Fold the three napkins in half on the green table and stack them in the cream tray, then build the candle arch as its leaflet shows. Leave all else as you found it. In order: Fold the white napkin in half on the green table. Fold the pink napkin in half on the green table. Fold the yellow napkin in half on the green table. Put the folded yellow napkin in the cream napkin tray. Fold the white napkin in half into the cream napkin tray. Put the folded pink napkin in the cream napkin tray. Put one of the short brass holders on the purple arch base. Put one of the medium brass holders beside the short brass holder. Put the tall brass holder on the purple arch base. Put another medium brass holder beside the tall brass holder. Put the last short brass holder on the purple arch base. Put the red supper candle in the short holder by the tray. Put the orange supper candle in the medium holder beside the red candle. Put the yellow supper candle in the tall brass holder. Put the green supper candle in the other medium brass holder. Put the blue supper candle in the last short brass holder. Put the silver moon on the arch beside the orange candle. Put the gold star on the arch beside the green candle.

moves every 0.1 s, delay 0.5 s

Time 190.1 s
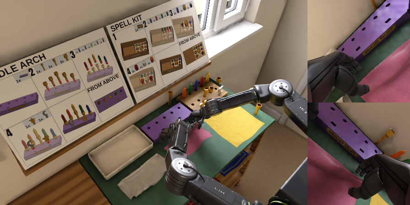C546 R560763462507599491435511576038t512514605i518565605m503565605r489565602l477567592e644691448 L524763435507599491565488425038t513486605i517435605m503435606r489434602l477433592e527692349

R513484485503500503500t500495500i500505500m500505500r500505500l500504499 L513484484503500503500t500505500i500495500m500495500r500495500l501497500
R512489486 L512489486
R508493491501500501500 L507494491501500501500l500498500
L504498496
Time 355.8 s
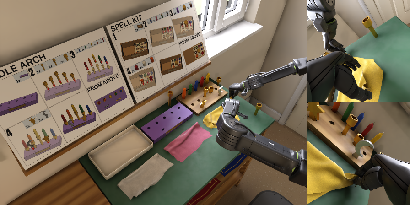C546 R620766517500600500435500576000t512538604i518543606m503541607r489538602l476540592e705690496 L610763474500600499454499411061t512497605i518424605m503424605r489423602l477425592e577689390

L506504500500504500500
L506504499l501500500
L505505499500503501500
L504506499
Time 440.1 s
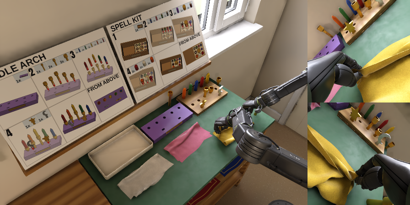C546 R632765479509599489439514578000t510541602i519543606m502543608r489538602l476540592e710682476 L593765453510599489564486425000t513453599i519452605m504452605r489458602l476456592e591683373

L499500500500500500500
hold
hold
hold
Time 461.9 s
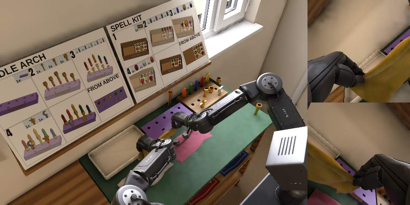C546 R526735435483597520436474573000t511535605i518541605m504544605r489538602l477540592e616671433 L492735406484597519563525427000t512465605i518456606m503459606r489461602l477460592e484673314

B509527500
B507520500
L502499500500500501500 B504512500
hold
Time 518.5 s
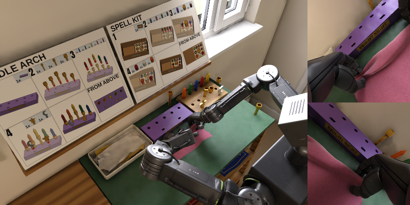C546 R558770464501600499435502576026t513521604i518560605m503561605r489559603l477561592e636688469 L526770433501600499565499424008t514465600i517447603m503442604r489441602l477439592e507688359

Rt503528486i499484494m500491497 Lt498512505i500497502r500499500l500498500
Rt504528483i499483493m500490497r500497499l500497500 Lt499505502i500498501r500502500l500501500
Rt503519489i499486495r500497500l500497500 Lt500494498i500503499m500502499r500503500l500503500
Rt503514493i500487496m500495499r500497500l500497500 Lt501491497r500504500
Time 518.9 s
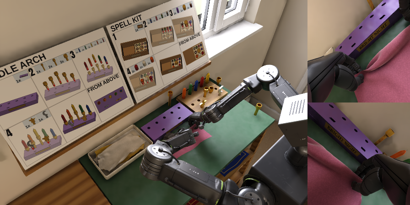C546 R559770464501600499435502576016t513528603i518556605m504558605r489556603l477558592e636688469 L526770433501600499565499424001t514462599i517449604m503447604r489447603l477446592e507687359

Rt503508496i500488496m501497500r500497500l500497500 Lt500496499i500502500m500501500
Rt502504499i500491497m501498500r500497500l500497500 Lt500501501i500500501
Rt501499501i500493498m500499500r500497500l500497500 Lt500503501i500499500
Rt500496503i500495499m500500501 Lt500503501i500499500l500501500
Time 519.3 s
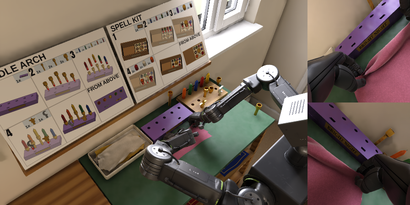C546 R558770464501600499435502576000t513542598i517551603m503551603r489552602l477554592e636688469 L526770433501600499565499424010t513470603i517448605m503447605r489449602l477447592e507688359

Rt500494503i500496499m500501501 Lr500501500
Rt500494503i499497500 Lt500502501
Rt500495502i500499500r500499500l500499500
Rt500496501 Lt500502501
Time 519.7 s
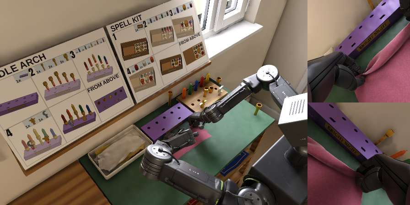C546 R558770464501600499435502576000t513542599i518551605m504550604r489548602l476550592e636688469 L526770433501600499565499424006t513467603i517449605m503448605r489451602l477449592e507688359

Rt500497501i500501500 Li500499500l499501500
Rt500491502i500505501m500502501r500507500l501506500
hold
Rt500494501l500506500
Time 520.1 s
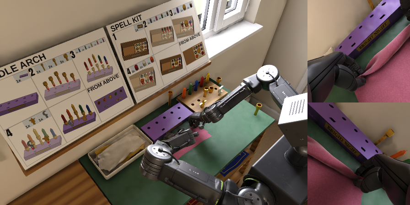C546 R558770464501600499435502576001t513535603i517548605m504551604r489547602l476548592e636688469 L526770433501600499565499424009t513469604i518448605m503448604r489452602l477450592e507688359

Ri500501500 Lm500499501
hold
hold
Rt500506500i500495500m500495500r500495500l500494500 L501499499500500499500t500497499i500502500m500501500
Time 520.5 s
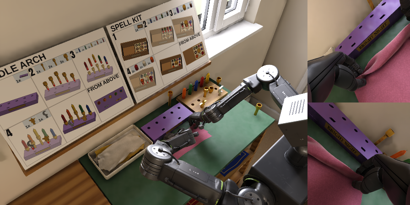C546 R558770464501600499435502576012t513528604i518552605m504552605r489551602l477552592e636688469 L526770433501600499565499424010t513471604i518447605m503448604r489452602l477451592e507688359

Rr500494500 Lt501484494i500508498m500505498
Rt500506500i500495500m500495500r500494500l501494500 Lt504471485i499516494m500509496
Rt500505500i500494500m500494500r500494500l501494500 Lt505466478i499520491m501511495r500501500
Rt500505500i500494500m500495500r500494500l500494500 Ll500501500
Rt500505500i500494500m500494500r500494499l500494499
Rt500506499i500493498m500494499r500494499l500494499 Lt505470479i499522490m500510496r500502500l500502500
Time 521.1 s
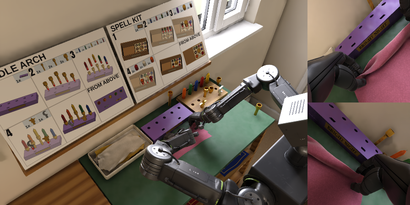C546 R558770464501600499435502576010t513528605i518551606m504550606r489551603l476552592e636688469 L526770433501600499565498424008t513469604i518448605m503448605r489452602l477451592e507688359

Rt500508499i500495498 Li499523489
Rt502522492i498489496m500493496 Lt505469479m500511495
Rt505538481i497482491m501489494 Lr500502500
Rt508549469i496474485m502484491
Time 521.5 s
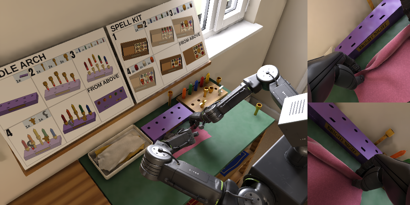C546 R558770464501600499435502576000t513533605i518545606m504545606r489544603l477545592e636688469 L527770433502600499565498424000t514462602i517449605m504450604r489452603l477451592e506688359

Lt505469478i498524489l500501500
R500500499t508545470m502486492 L500500500
R500501499
Lm500512495
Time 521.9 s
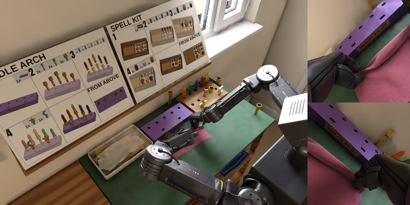C546 R558770464501600499435502576000t512533606i517542605m503542606r489538602l477540591e636688469 L527770433502600499565498424000t514462602i518449605m504450605r489454603l477453592e506688359

L500500500
hold
Rr501495498 Lt505468478m501512494
Lr500501499l500501500
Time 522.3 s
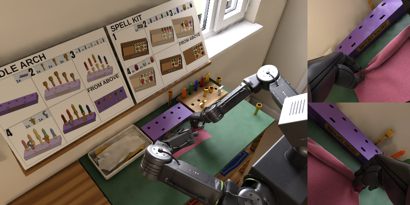C546 R558770464501600499435502576000t513538605i519544606m503541606r489538602l477539591e636688469 L526770433502600499565498424000t514462602i518448605m504450605r489455603l477454592e506688359

hold
R501498499 L501497499t504471481i498523490m501511495
R502492498501500501500 L501492498501500501500t501484492i499516495m501507497r500498500l500498500
R503486497501500502500 L502486498502500502500t498508503i499506500m500502500r500496500l500496500
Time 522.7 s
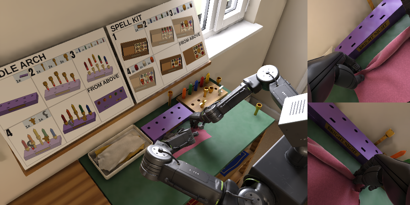C546 R558770464501600499435502576000t513538605i519544606m503541606r489537601l477539591e636688469 L526770433502600499565498424000t514462602i518449605m503451605r489455603l477454592e507688359

R504481496502500502500 L502481497502500502500t498509503i499506499m500503500
R505479496502500502500 L503479497502500502500t500488496i499510496m500505498r500503500l500503500e501487497
R505479496502500502500e505487499 L503478497502500502500t503468484i499516492m500509495
R504477496502500502500 L502478497502500502500t506458472i498520488m501511493
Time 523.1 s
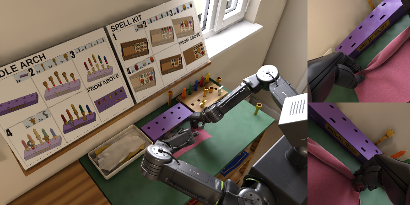C546 R558770464501600499435502576000t513538605i519544606m503541606r490533600l477539591e636688469 L526770433502600499565498424000t514462602i518449606m503451605r489456602l477455592e506687359

R504477496502500502500 L502477497502500503500t506461473i496521489
R504475496503500502500 L502475497503500503500t505461473
R504474496504500503500 L502474497504500504500
R504473496505500504500 L502473497505500504500
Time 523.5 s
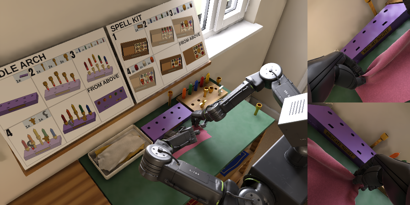C546 R559764463499600501435499576000t513538605i519544606m503541606r490533600l477539591e638686469 L527764432499600501565501424001t513467604i518453605m504453605r489455602l477453592e506685358

R503473497505500505500 L502473497505500505500i497523488m498512494r500501500
R503473497505500505500e508487498 L502473498505500505500e502486494
R502472497505500505500 L501473498505500505500e502485494
R503473497506500505500 L502473498506500505500e502486494
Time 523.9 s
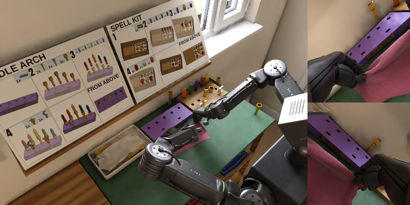C546 R561757462496600504435495576000t513538605i519544606m503541606r490533600l477539591e641681469 L527756431496600504565506424000t514464604i519452605m506453605r489457602l477456592e506680356

R502473497506500504500 L501474498506500504500
R502475497505500504500 L502475498505500504500
R502476498505500504500 L501476498505500504500
R503478498505500504500 L501477498504499504500
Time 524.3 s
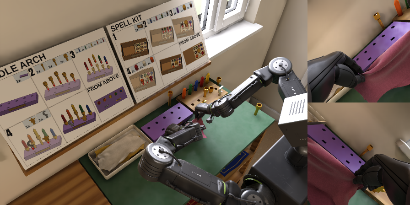C546 R561748461491599510435487575000t513538605i519544606m503541606r490533600l477539591e644677468 L528747431491599510564513425000t513464604i518451606m504453605r489458602l477456592e506676353

R502478498505500504500 L501478499504500504500
R502479497504500504500 L501480499504500504500
R502480497504500504500 L501480498504500504500e503490496
R502484498 L501484498504500503500
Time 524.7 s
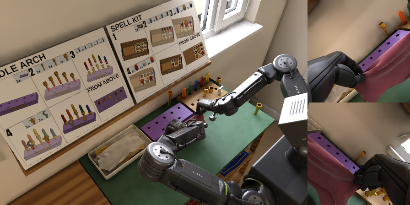C546 R562739461486598516436479574000t513538605i519544606m503541606r490533600l477539591e646673467 L528739431486598516563521426000t513464604i517451606m504453605r489458602l477456592e507672350

hold
hold
hold
hold
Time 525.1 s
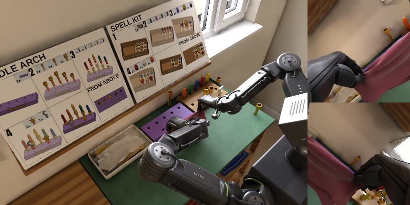C546 R562731460481596521437471573000t513538605i519544606m503541606r490533600l477539591e649670467 L528731431481596522562529427000t513464604i517451606m504453605r489458602l477456592e507668348

hold
L501499499
hold
B500506500
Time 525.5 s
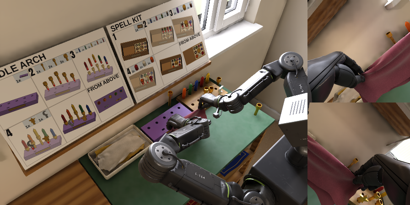C546 R562729460480595523438470572000t513538605i519544606m503541606r490533600l477539591e650669467 L528728431480595524562531428000t513464604i517451606m504453605r489458602l477456592e507667347

B500517500
R499499497501500500500 B500529500
B499540501
B499550501
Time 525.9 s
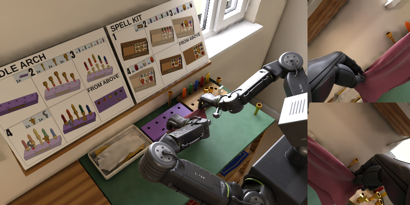C546 R562729460480595523438470572000t513538605i519544606m503541606r490533600l477539591e650669467 L528728431480595524562531428000t513464604i517451606m504453605r489458602l477456592e507667347

B499557501
B499563501
B499566502
B499568502
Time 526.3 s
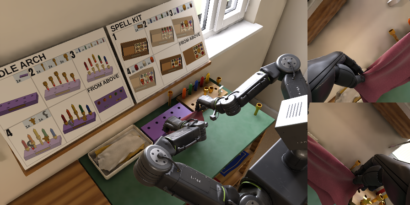C546 R554729454480595523438469572000t513538605i519544606m503541606r490533600l477539591e641669459 L520728424480595523562531428000t513464604i517451606m504453605r489458602l477456592e499667339

R500499499 B499566501
B499563501
B499556501
B499549501
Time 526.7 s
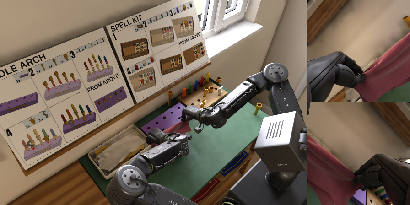C546 R538729438480595523438469572000t513538605i519544606m503541606r490533600l477539591e627669447 L503728409480595523562531428000t513464604i517451606m504453605r489458602l477456592e486667327

B500539501
B500528501
B500516500
hold
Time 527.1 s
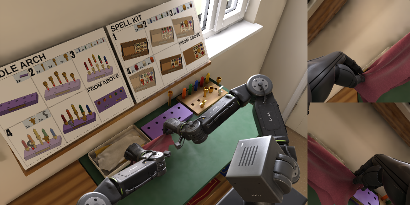C546 R516728420480595523437469571000t513538605i519544606m503541606r490533600l477539591e607669429 L482728390480595524562531428000t513464604i517451606m504453605r489458602l477456592e465667309

hold
hold
hold
hold
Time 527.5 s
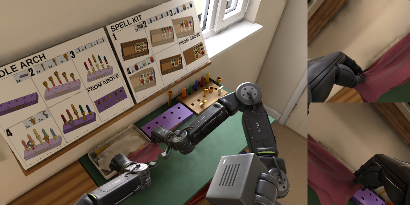C546 R505728410480595523437469571000t513538605i519544606m503541606r490533600l477539591e594669418 L470729380480595524563531429000t513464604i517451606m504453605r489458602l477456592e452667297

hold
hold
hold
hold
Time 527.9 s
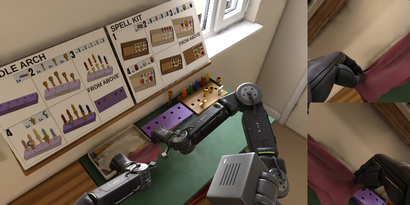C546 R505728410479595523437469571000t513538605i519544606m503541606r490533600l477539591e593669417 L471728380479595523562531428000t513464604i517451606m504453605r489458602l477456592e451667296

R493500508500501500500 L493501508
R486501516 L486503516500501500500
R480503523 L481506522
R478505525 L481508523
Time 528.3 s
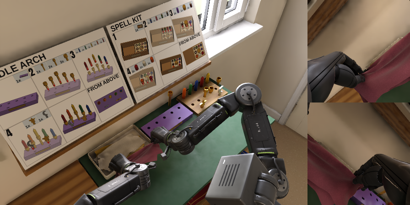C546 R505728410480595523437469571000t513538605i519544606m503541606r490533600l477539591e592669417 L471728380480595523563531428000t513464604i517451606m504453605r489458602l477456592e451667296

R478506525500500500500e486505500 L482509522500500500500e501507512
R478506525 L483509521500500500500e502507513
R479506524500500500500 L484510520e502507513
R479507524 L485512518500500499500
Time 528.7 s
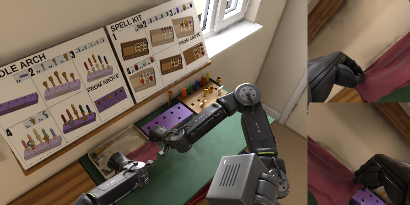C546 R502729413480595523438470572000t513538605i519544606m503541606r490533600l477539591e592670417 L468729383480595523562531428000t513464604i517451606m504453605r489458602l477456592e451668297

R479509523500500500500 L487512516
R480511522 L488512513499500499500
R481512520500500500500 L491511512
R484513518 L492511511
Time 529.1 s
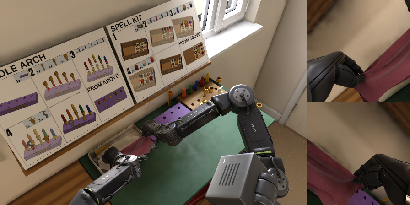C546 R494731423481596522438470572000t513538605i519544606m503541606r490533600l477539591e586672417 L461733392480595523562530428000t513464604i517451606m504453605r489458602l477456592e451671301

R487513515500500500500 L494511509
R491513511499500500500e486507498 L495510508500500500500
R496512505e491506499 L496509505
R500510499 L496508503
